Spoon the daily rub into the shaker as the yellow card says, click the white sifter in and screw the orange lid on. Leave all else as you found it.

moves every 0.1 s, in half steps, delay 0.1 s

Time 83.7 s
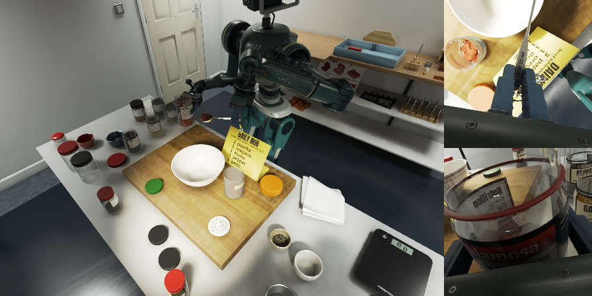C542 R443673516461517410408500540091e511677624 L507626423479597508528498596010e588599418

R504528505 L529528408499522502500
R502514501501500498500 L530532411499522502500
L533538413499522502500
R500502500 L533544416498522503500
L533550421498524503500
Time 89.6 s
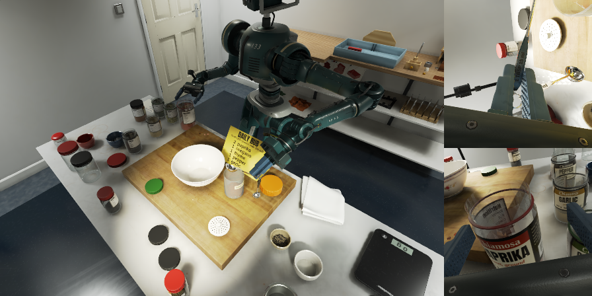C542 R443666535460519410409500541107e512667641 L520647379430554453554583515010e626612439

R411484541516510491500 L492436575542460492500
R407496519517510492500 L486434587539460496500
R423502503513508495500e448522459 L482438597537460496500
R451504498508506496500e470522462 L477442603536460498500
R477502499504504498500 L473446606536460498500
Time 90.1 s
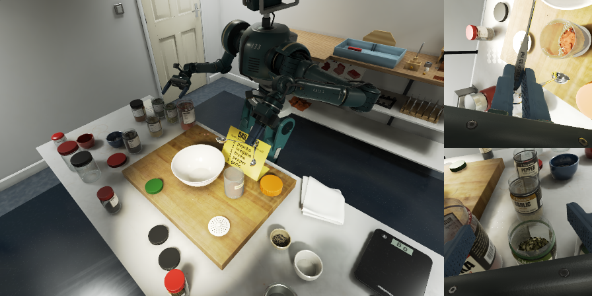C542 R423663543456533416412500547107e499665641 L517630401452574454543566561010e618610431

R494500498 L470452611536462498500
R498502499 L466456613534464497500
L463464613534466497500
L461472616534466497500e386436475
L458486617534466497500e390436487
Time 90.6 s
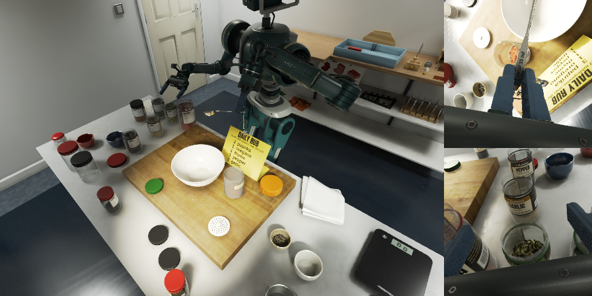C542 R421663542455534417412500548107e497666638 L509618430468587464517543589010e592598419

L458502617533464498500e393446497
L460528611533464498500e404466502
L461554602536464498500e417486504
L468574582536464498500e438506501
L476582563534466499500
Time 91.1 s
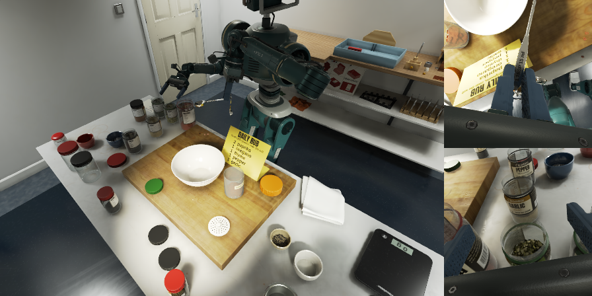C542 R421664543455534417412500548107e497667638 L499624458479596481486516598010e566587418

L485570543527474499500
L491546523517484500500
L495524511510490500500
L499508504504496501500
hold
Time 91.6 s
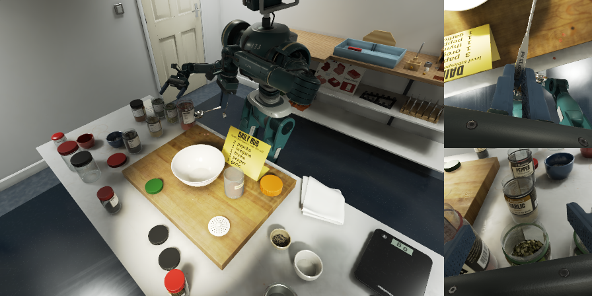C542 R421663542455534417412500548107e497666638 L496637466482598494468500595010e559591418

L500500500
R500500500500500500482
R499510497
R497526493
R494550484
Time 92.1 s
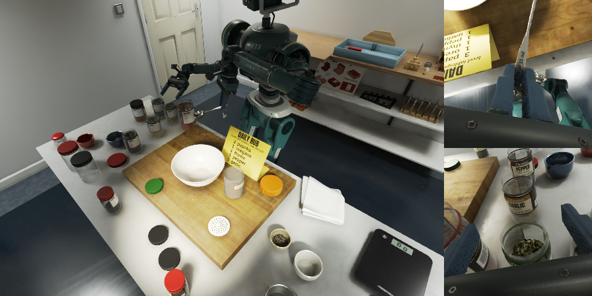C542 R421665542455534417412500548091e497667638 L496637466481598494468500595010e560592417

R490572476
R488576475
R490568476
R492550483
R495530489
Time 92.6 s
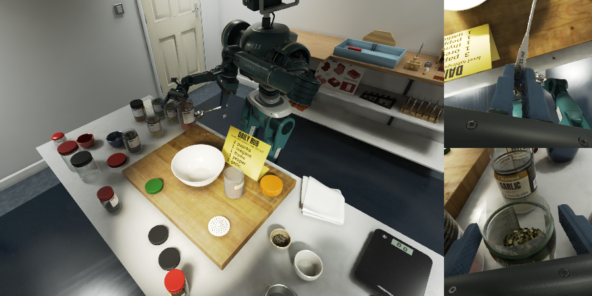C542 R419682536455534417412500548089e498671632 L496637466482598494468500595010e560592417

R498514496
hold
hold
hold
hold
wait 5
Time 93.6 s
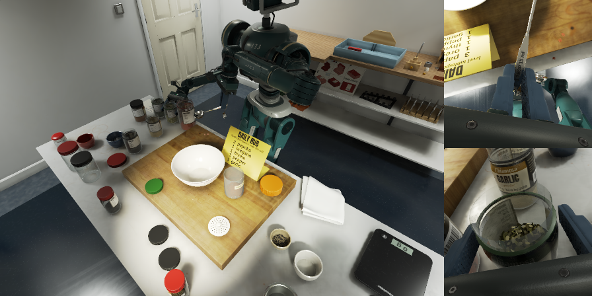C542 R418685535455534417412500548089e499672631 L496637466482598494468500595010e560592417

R500500500500500500460 L506490509
R500500500500500500460 L512478518
R500500500500500500460 L516468526
R500500500500500500460 L520468528
R500500500500500500490 L514476522
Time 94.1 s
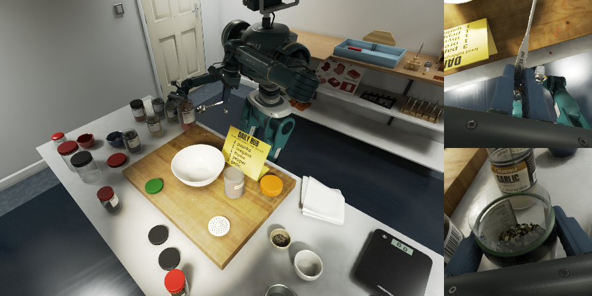C542 R418685535455534417412500548073e499672631 L499632470481598494468500595010e559589418

R500500500500500500490 L506486512
R498498499500500500490
R498496499
R498482499
R499464497
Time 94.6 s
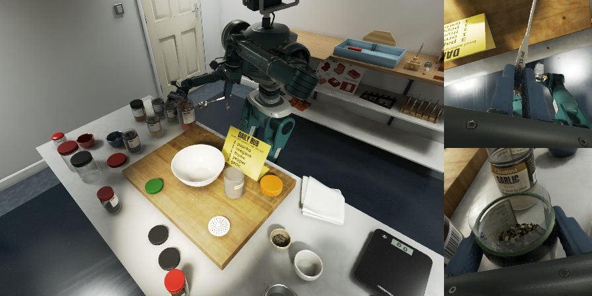C542 R418685535455534417412500548073e498672631 L500629472482598494468500595010e558587419

R497438493
R495416487
R490396476e469516447
R486388464501498503500e468530402
R486390449502494508500e453520395
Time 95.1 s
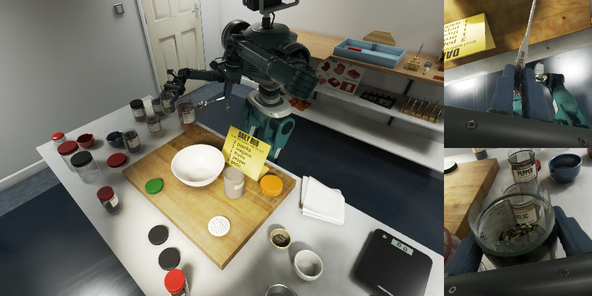C542 R416664531455534417412500547073e494673625 L500629472482598494468500595010e558587419

R491396438501488516500e435496421
R497404427501482527500e426480445
R502414416502476536500e429472451
R509426406502472540500
R513436400503470541500
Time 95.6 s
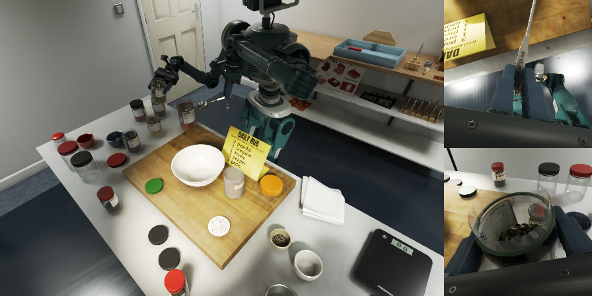C542 R415638512462527412408478533073e477672605 L500629472481598494468500595010e558587419

R518452396503472541500
R523464392503472541500
R533478389502470540500
R541490387503470541500
R553504391502472543500
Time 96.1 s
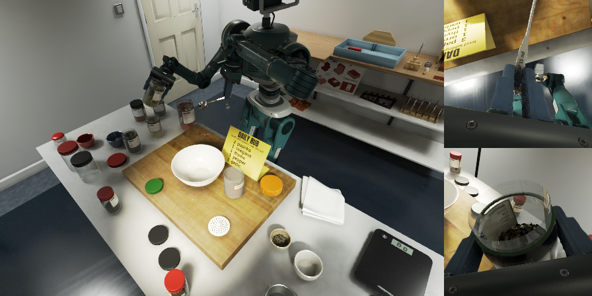C542 R421627483479518404417444508073e465664589 L500629472481598494468500595010e558587419

R564516396502472543500e491482453
R576530407502472540500
R584538420503474538500
R593546435503478531500
R595548454503482524500
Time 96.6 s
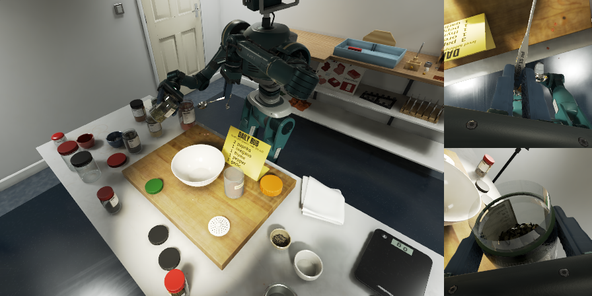C542 R441634458497516401444418488073e464660576 L500629472482598494468500595010e558587419

R584544473501490513500
R568534489501496506500
R544522499
R525512503
R509504501
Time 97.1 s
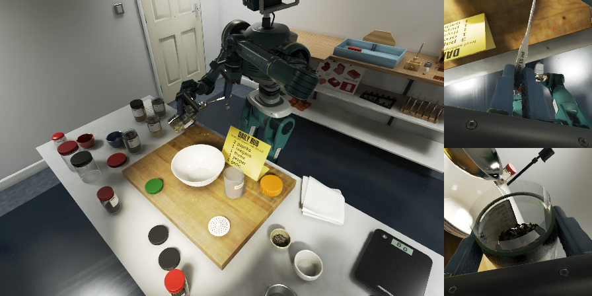C542 R459642453501517402453413484073e471666573 L500629472481598494468500595010e558587419

hold
R500500500
hold
hold
hold
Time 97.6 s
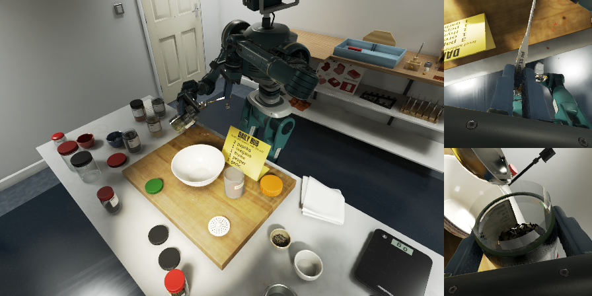C542 R459643453502517402453413484073e472666573 L500629472481598494468500595010e558587419

hold
hold
hold
hold
R500500500499500502500
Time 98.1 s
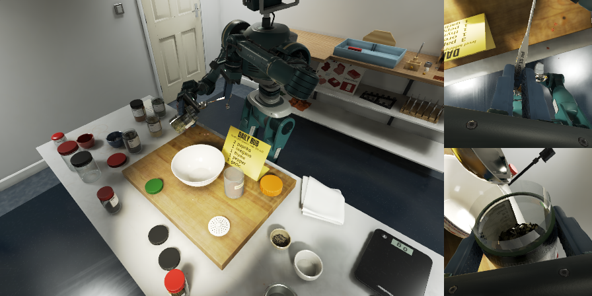C542 R459643453502517402452413484073e472666573 L500629472481598494468500595010e558587419

R502496501498500506500 L498498499502500494500
R502494501496500512500 L494496498505500486500
R503488502492500522500 L486494495509500477500
R505484503490500529500 L480494494510500468500
R505484503490500529500 L474494492511500466500
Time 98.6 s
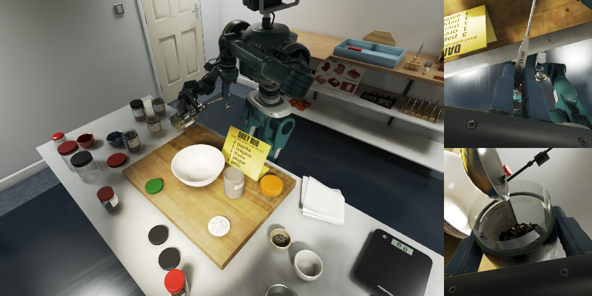C542 R460641454500513401463408488073e472667574 L498628471494600499468500595010e554587419

R503486502491498523500 L468492490511500466500e446492519
R502492501494498515500 L459492486510500468500e444492522
R502496501497500508500 L453494484509500472500e445484527
R500498500 L453498484508500478500e452482528
L457498485504500483500e459478528
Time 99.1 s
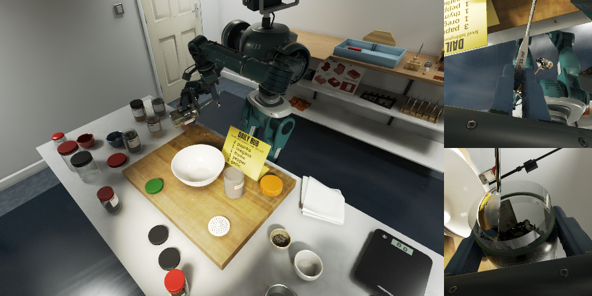C542 R460639454498508400478403493073e471666576 L488627468524597509468500595010e540585425

L463504487e470480523
L468508490e480488515
L472510491
L477512491499500504500
R502502501501500498500 L485514494498500511500
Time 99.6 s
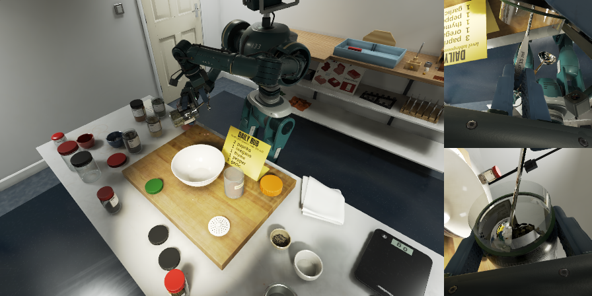C542 R460638454498508400478403493073e471666576 L479628465529595510468500595010e532581430

R502502501502500494500 L492516497494500515500
R502502501504500491500 L502520501494500520500
R502504501504500488500 L508522503492500522500
R503506499505500486500 L511516502494500520500
R503506499506500485500 L512510504495500514500
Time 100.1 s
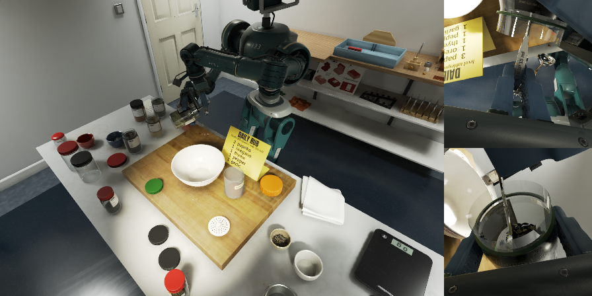C542 R461639454499511401471405490073e472667576 L479634465514599504468500595010e536583427

R502506501507500483500 L514504505
R503508502505500482500e499500497 L515498506
R503506502504500483500 L523490509
R502504501505500486500 L537484513501500503500
R502502501504500491500 L551480518498500511500e544484489
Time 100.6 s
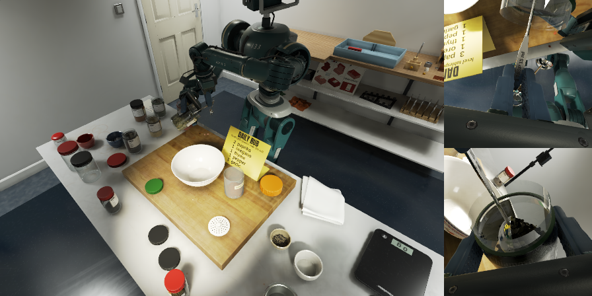C542 R461641455501516401456411486073e473667575 L483633467509600503468500595010e541583425

R503502499502500494500 L560480519494500515500
L560486519491500523500
L554492517491500530500e560510483
L540496513491500528500e548510487
L526500508494500520500
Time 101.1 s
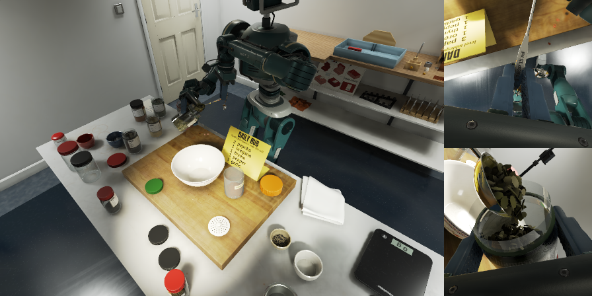C542 R462642455502517401453413484073e473667574 L498629471488599496468500595010e555581421

L511500505498500511500
L503500502
hold
hold
hold
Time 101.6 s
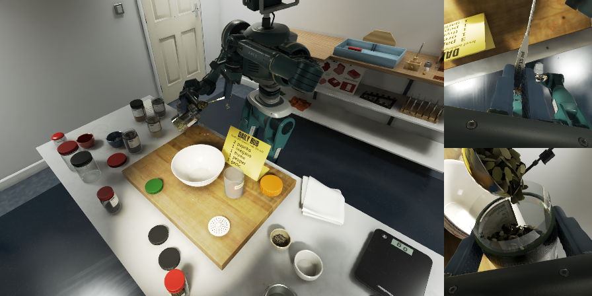C542 R462642455502517401453413484073e473667574 L500629472481598494468499595010e560582420

hold
hold
hold
hold
R491500499503500492500 L500488493500504500500
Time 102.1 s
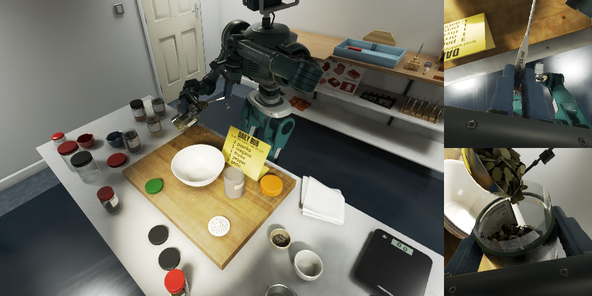C542 R462642455502517401453413484073e473667574 L500629472481598494468500595010e560582420

R482500495505500486500 L501474481499510502500
R467494492506502477500 L500462461499516502500
R450488495509506470500 L499458441499522502500
R429474505505510467500 L498468421499524502500
R414462519502516470500 L500484408499524502500
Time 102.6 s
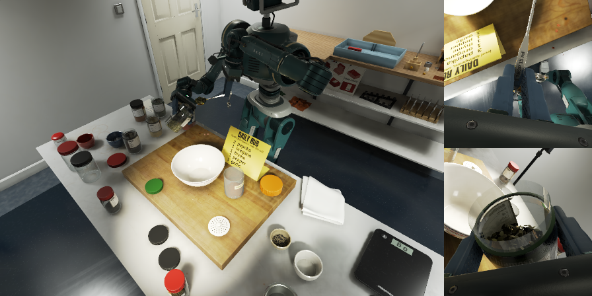C542 R453640454503522402437425481073e470664571 L500621462480598497482499598010e566584419

R402458540500522471500 L503502405499524502500
R397460555498524472500 L507512405499526502500
R401468570497526473500 L510522405499526502500
R408476580497526473500e482496541 L513528407499526502500e549526502
R418484591498526472500e485502550 L515532408498526503500
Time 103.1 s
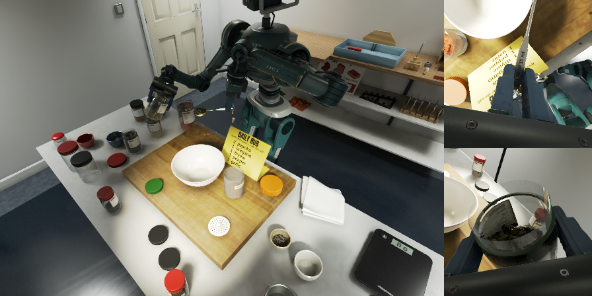C542 R427630467489522403417445498073e465660573 L502624437479598503505498600010e581594417

R428492601498526472500 L516532409498526503500
R444506607498526472500 L520536412499526502500
R458516610498526472500 L523538414499526502500
R473530613498526472500 L526542416499526502500
R485542611498526472500 L529544416499526502500
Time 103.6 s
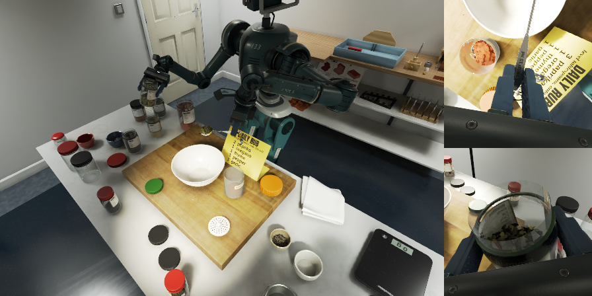C542 R411631495472525407407469520073e465663588 L507634413478597508529498596010e590600418

R497554603498526472500 L529544418498528503500
R505566595498526472500 L531546419498528503500
R512578588498524474500e571534563 L536548420499528502500
R518588580499520477500 L538548424499528502500
R523598569500514483500 L537548428495530504500
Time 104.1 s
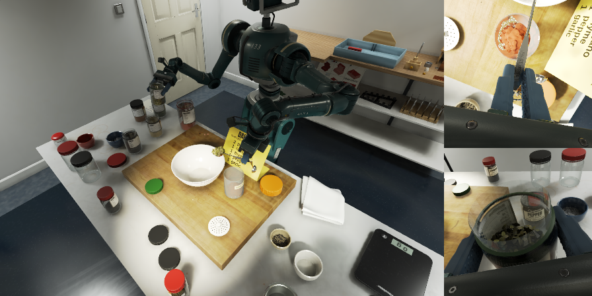C542 R411648522458531415410493542073e479673605 L516646391479597515553499585010e593603419

R526604557500508490500 L537544436489530505500
R525606541501504496500 L528532449475528512500
R520606531 L515520464462524520500
R515592520 L503506478449522528500
R509576511 L495496489440520534500
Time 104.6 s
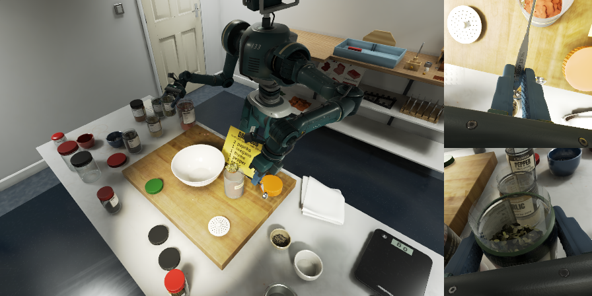C542 R417675534455534417412500547073e501678617 L523655378471596500571522567010e598605420

R505552506e515500503 L492490497437518539500e590518550
R502534504e507498507 L493488500437520539500e582522554
R502518501e501498506 L493488500438522540500
L493490503438522540500
L493490503440524541500
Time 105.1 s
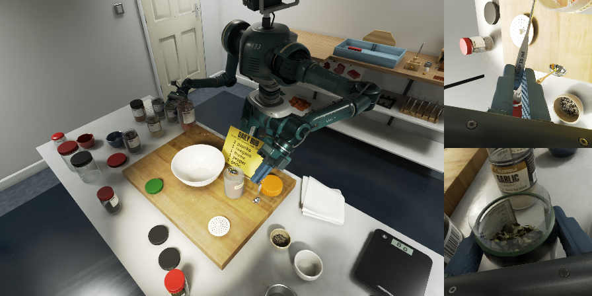C542 R418685535455534417412500547073e506678619 L521653376437567460563574525010e619609433

L492488504443528544500
L492488502447530541500
L493490500450530541500
L493488503450532541500
L495488507447532541500
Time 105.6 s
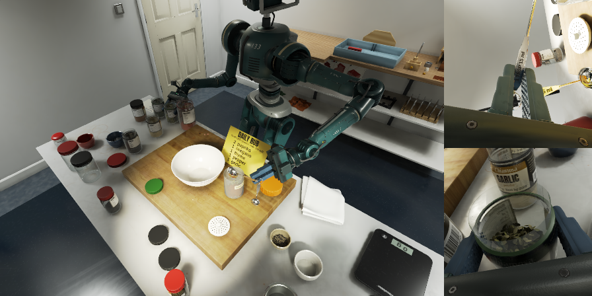C542 R418685535455534417412500548073e506678619 L519651377410516460529591469010e625609438

L496486509446532543500
L499486509446532543500
L499488509448532540500
Re502500501 L499488509451530539500e380514442
L500492510460524533500e404534463
